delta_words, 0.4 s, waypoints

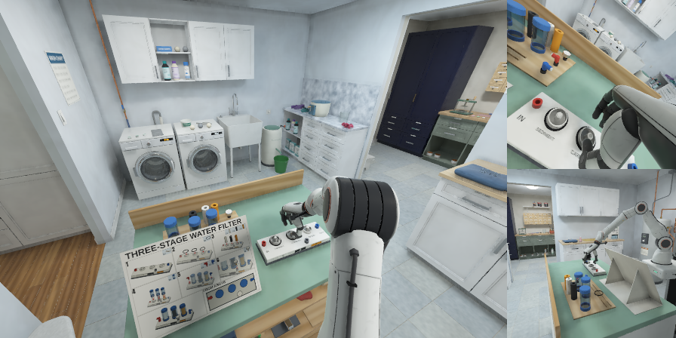R 176 719 696, -2 100 -2, -40 1 92, 31, tips 22 30 159, 22 103 160, 9 62 105, -14 56 92, -31 56 83. Base. Camera 1644, 0 48 88, 100 0 0

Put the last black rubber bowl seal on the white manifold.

R left 109 up 77 away 35 cw 26 tipright 1 open 1t500500500i500500500m500500500r500501501l501500502 B500500500
